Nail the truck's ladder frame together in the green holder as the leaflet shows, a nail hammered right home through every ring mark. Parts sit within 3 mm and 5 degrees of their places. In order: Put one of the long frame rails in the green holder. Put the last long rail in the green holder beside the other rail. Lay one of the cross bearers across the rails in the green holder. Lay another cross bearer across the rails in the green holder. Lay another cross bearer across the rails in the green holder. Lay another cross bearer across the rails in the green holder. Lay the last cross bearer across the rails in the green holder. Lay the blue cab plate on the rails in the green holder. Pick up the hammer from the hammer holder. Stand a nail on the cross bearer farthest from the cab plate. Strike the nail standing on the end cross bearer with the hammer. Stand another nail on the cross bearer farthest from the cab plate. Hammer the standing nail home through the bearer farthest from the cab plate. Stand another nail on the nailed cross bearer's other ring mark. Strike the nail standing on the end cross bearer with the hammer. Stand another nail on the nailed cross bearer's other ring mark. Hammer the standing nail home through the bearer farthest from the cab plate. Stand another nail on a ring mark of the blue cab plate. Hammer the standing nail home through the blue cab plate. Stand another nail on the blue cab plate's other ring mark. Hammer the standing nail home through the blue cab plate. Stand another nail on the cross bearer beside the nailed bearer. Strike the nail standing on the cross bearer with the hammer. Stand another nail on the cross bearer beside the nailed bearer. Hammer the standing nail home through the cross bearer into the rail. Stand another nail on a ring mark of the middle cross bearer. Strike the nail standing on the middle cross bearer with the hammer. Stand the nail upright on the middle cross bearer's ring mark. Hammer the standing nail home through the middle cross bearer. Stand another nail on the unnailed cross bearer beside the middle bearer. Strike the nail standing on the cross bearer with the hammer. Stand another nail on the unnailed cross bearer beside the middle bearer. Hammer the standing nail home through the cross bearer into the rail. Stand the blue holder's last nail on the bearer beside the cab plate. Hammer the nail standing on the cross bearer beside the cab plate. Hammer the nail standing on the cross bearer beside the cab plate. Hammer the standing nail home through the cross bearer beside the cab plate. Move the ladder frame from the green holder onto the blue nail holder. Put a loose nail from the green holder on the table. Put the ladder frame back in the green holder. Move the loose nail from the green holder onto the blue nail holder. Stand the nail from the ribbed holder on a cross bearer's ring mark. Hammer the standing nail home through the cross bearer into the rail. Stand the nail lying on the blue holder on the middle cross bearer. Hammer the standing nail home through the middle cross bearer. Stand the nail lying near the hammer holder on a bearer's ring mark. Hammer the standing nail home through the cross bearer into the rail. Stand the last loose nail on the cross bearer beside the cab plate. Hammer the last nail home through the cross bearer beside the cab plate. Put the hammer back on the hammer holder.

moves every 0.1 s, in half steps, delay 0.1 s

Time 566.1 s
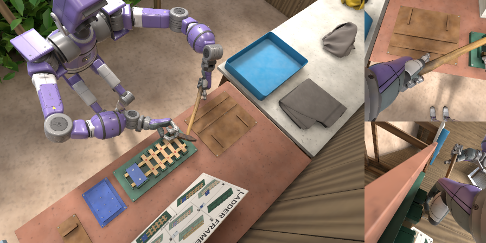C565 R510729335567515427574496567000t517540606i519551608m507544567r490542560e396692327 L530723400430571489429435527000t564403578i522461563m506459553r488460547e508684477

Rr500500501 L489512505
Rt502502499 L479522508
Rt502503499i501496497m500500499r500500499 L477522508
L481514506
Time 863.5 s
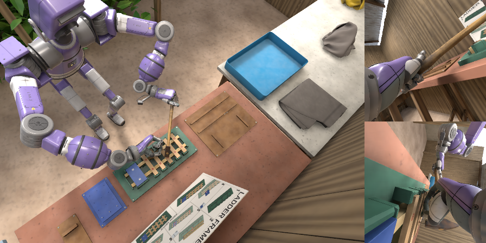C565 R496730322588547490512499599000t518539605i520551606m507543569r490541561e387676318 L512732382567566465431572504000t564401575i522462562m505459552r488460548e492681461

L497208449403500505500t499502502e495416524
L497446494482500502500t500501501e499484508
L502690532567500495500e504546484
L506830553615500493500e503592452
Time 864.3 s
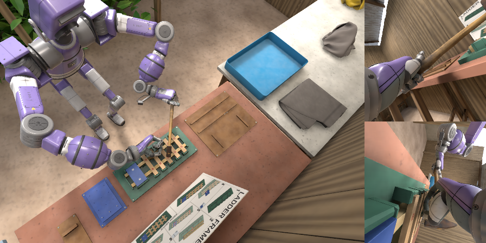C565 R495730322588547490512500599000t518539605i520550606m507543569r490541561e387676318 L512733383567566466431572504000t562399575i522462562m505459552r488460548e492682461

L497202449401500505500t500502502e495416524
L499438494480500502500e499484510
L502696532569500495500t502502501e504548484
Rt500502500 L506822551614500492500e503586452
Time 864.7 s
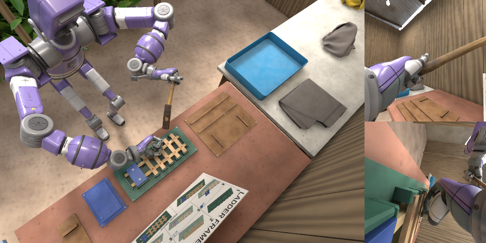C565 R495730322588547490512500599000t518539605i520551607m507543569r490541561e387676318 L512700376566552446429568480000t562402578i522463562m505459552r488459547e492676463

L503792549604502491500e495594433
L499550512518500500500e499518492
L498332480447498508500e503442547
L501202452409498508500e499406546
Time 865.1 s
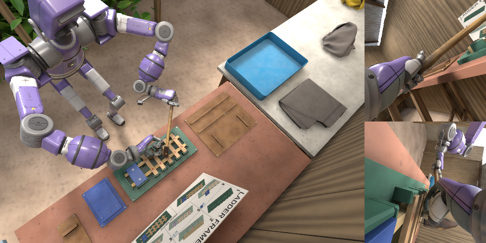C565 R495730322588547490512499599000t517539606i520551606m507543569r490541561e387676318 L512733382567566465431572504000t562400574i522462562m505459552r488460548e492681461

L497206449403500505500t499501502e495418524
L497442494482500502500e499482508
Ri500499500 L505688531567500495500t501501501e504550486
L506826551613500494500e503590452
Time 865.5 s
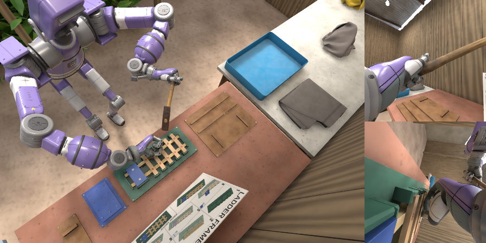C565 R495730322588547490512500599000t517539606i520551607m507543569r490541561e387676318 L512701376566553446430568481000t562401577i522462561m505459552r488459548e492677463

L503784547599500493500e495588431
L496558514520500498500e499520490
L496332479447500508500e503446551
L501200452406498510500e501402550
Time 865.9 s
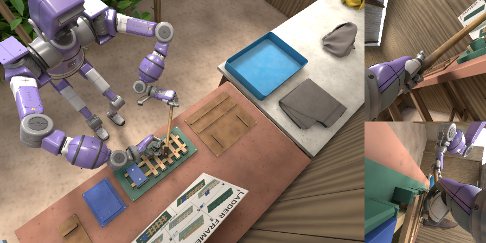C565 R495731322588547490512499599000t517539606i520551606m507543569r490541561e387676318 L512733382567566465431573504000t562399574i522462562m505459552r488460548e492682461

Rt500501499 L497208451405498506500t499502503e496414522
Rt501508495i501494496 L497444494482500500500e499484508
Rt503516490i503487491m500500499r500500499 L504692533567500495500t501502502e504550486
Rt503519488i503484488m500500497r500501497 L508828553613500494500e503594454
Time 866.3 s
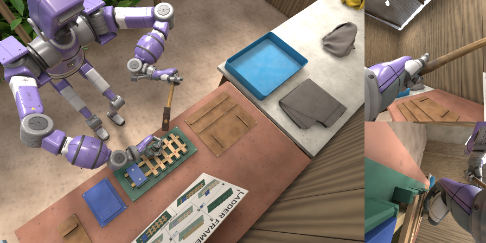C565 R495731322588547490512500599000t517540605i520550606m507543569r490541561e387676318 L512701376566552446430568480000t562402577i522463561m505459552r488459548e492677462

L503788549604502491500e495592433
Ri504484489m500500497r500501497 L497554512518500498500e499518490
Ri504483488m500501497r500501498 L496334479447498508500e503440545
Rt503514491i503487491m500500497r500501498 L499200450407500508500e501402550
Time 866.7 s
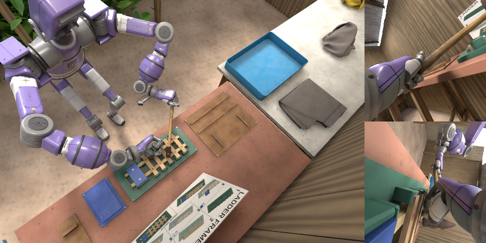C565 R495731322588547490512500599000t517541605i519551607m507544565r490542557e387676318 L512734383567566466431573504000t561399574i522462562m505459553r488460548e492682460

Rt502509494i502491494m500500497r500501498 L496202449403500505500t500502502e497418528
Rt501504497i501496498m500501497r500501498 L499434494480500502500e499484512
Rt501499499i501500500m500501498r500501498 L504694533569500495500t502502501e504550486
Rm500501501r500500501 L506826553614500492500e503588454
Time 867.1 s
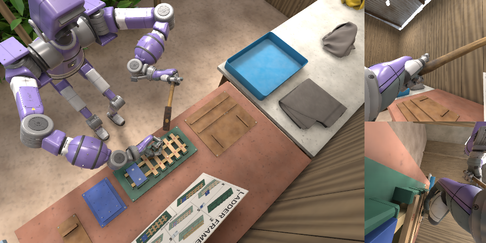C565 R495730322588547490512500599000t517540605i520551607m507545561r490544555e387676318 L512702376566553446430568481000t561402577i522463561m505459552r488459548e492677462

Rm500500504r500498503 L501786548601502493500e495590433
Rm500499505r500498504 L497558512520500500500e499518490
Rt500501500m500499504r500498503 L498350482453500507500e503446545
Rm500499503r500499502 L501336476457500503500
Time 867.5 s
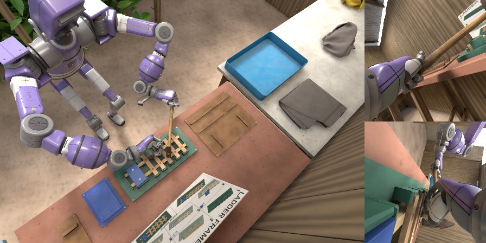C565 R496730322588547490512499599000t518539605i520551606m507544565r490542558e387676318 L512734383567566466431572504000t561399574i522462562m505459552r488460548e492682460

Rr500500502 L497422488482500500500t500501502
Lt501502502
Rr500500501
hold
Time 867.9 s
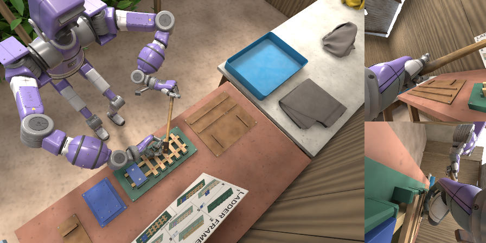C565 R496730322588547490512499599000t517539605i520551606m507544567r490542560e387676318 L512719380567561458431572495000t564403578i522463562m505459552r488459547e492679462

hold
R492492497 L501360474447500506500e498464518
R485472492t500502500 L500268460413500509500e494440513
R462452482498504498500 L497432492472500503500t498499500e499484508
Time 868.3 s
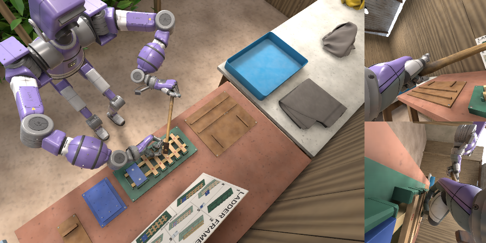C565 R495729322587548490512499599000t517539605i520551607m507544567r490541560e385674317 L513699375566551445430568480000t564404578i522464561m505459552r488459548e491672464

R447452472498510500500t501504499i500497499m500501499r500500498 L500698534565500497500t501502502e504554484
R462462466500520500500t500502500i499498500r500500499 L504828551612500492500e503590450
R482478464500530498500t500501499 L501796550603502493500e494594429
R494488465498534498500i500499499m500500501r500500501 L496554514518500500500e499518490
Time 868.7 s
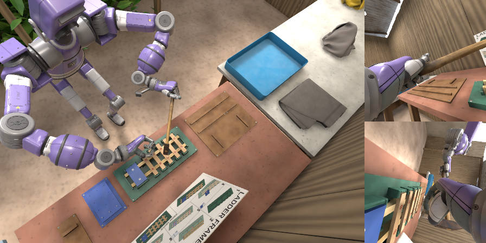C565 R486720315586547480523500597000t517540606i520551608m507544567r490541559e373667313 L513736382568567470432573509000t561399573i522462562m505459553r488460549e492686455

R500492466498536498500 L496330479447498508500t508509511e503444547
R503494468498534498500 L501202450409498508500e501406550
R501492468498534498500 L497204451403500505500t499501502e495416526
R501492468498536498500 L496442496482500502500t498500501e499484508
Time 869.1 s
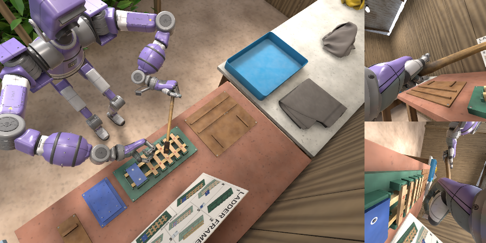C565 R486718307579545457548501588000t517539605i520551607m507544568r490541560e370667312 L513699375566550444430567477000t564403578i522463561m505459552r488459548e491672463

R505494468498536500500 L502694532569500495500t501501501e504552484
R508496467498536500500 L506826553614500492500e501592450
R508492467498534498500 L501790550604502491500t502502502e493592431
R504496466498534498500 L497550512518502498500e499518492
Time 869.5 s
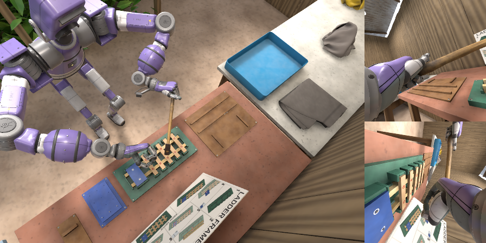C565 R487717299564544437569501572000t517539605i520551607m507544568r490541560e370669312 L513737382568567471432573510000t561399574i522462562m505459553r488461549e491687455

R504494466498534498500 L494326477445500508500e505436549
R505492468498534498500 L497202449407500508500e501404548
R506492466498536498500i500498500 L496198449401500505500t499501502e497416530
R505492468498534498500 L496434496480500502500e499484512
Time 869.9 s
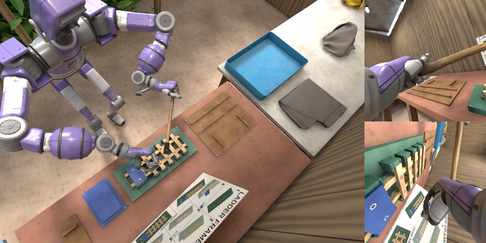C565 R487715291547542422585501552000t517539605i520551607m507544568r490541560e374671313 L512700375566550444430568478000t564403579i522463561m505459552r488459548e491673463

R507494471498530498500t501502500 L502690532567500495500t501502501e504546484
R507498477498524498500 L506826553614500492500e503590454
R504500482500518500500 L503792549604502491500e495592433
R501496492 L497550512518502498500e499516492
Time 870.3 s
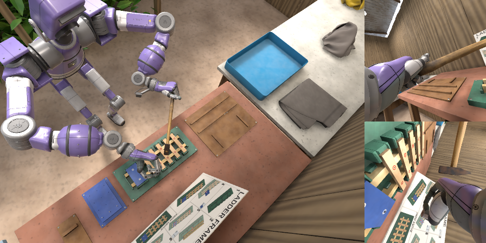C565 R488714285531541414594500533000t517539606i520551608m507544568r490541560e379672314 L513737382568567471432573510000t559398573i522462562m505460553r488461549e491687455

L496326479447500508500e504440553
L499198452409498508500e502402555
L496200449403500505500t500501503e495414524
L496440496480500502500e499484510
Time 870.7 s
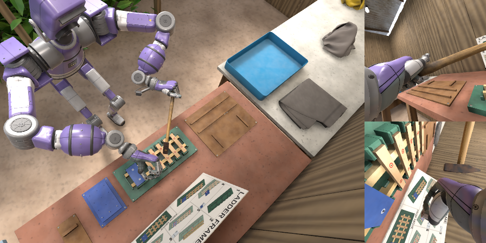C565 R488714284529541414595500532000t517539606i520551608m507544568r490541560e379672315 L512699375566550444430568478000t563403578i522463561m505459552r488459548e491672463

L502694534569500495500t501501502e504552486
Ri500499499 L506826553615500493500e501590450
L503786547602502491500t500501501e494590429
L496558514520500498500e499518488
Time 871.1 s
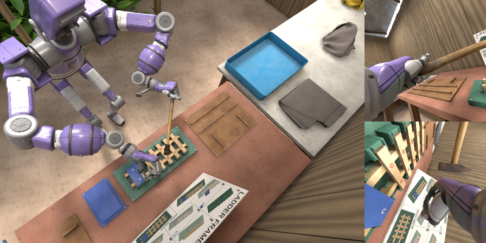C565 R488714284529541414595500532000t517539606i520551608m507544568r490541560e379672315 L513737382568567471432573510000t562399575i522462562m505459553r488460549e491687455

L496330481447498508500e504442551
L499198452406500510500e500404554
L496202449403500505500t499502502e497414528
L495432493478500502500t499500501e499480508
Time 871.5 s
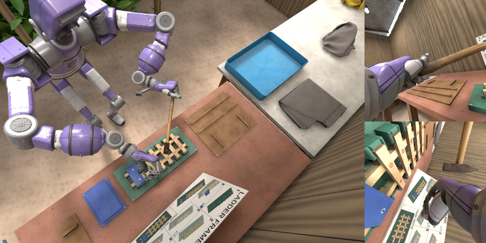C565 R488714284529541414595500532000t517539606i519551608m507544568r490541560e379672315 L513700375566551444430568479000t563403578i522463561m505459552r488459548e491673463

L502690532567500495500t502502502e504548484
L508828553615500493500e503592454
L503790549604502491500e493594431
L494558513520500498500t500501501e499520488
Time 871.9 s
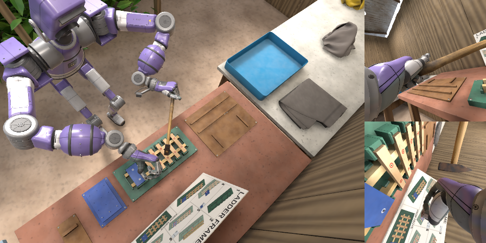C565 R488714284529541414595500532000t517539606i519551608m507544568r490541560e379672315 L513738382568568471432573510000t561399574i522462562m505460553r488461549e491687455

L494326479445500508500e504438551
L499198450407500508500e502402555
L495202451403500505500t499501502e495416526
L496442498482500502500t499500501e497486508
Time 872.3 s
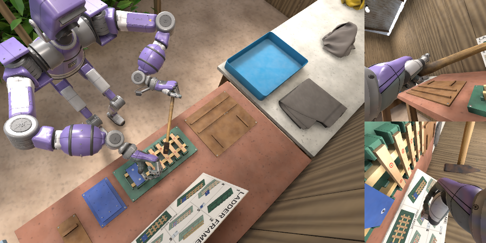C565 R488714284529541414595500532000t517539606i519551608m507544568r490541560e379672315 L513700375566550444430568478000t563403578i522463561m505459552r488459548e491673463

L502692532567500495500t501502501e504548484
L506824551614500492500e502590448
L503782547602502491500e493592431
L496556516520502498500e499518492
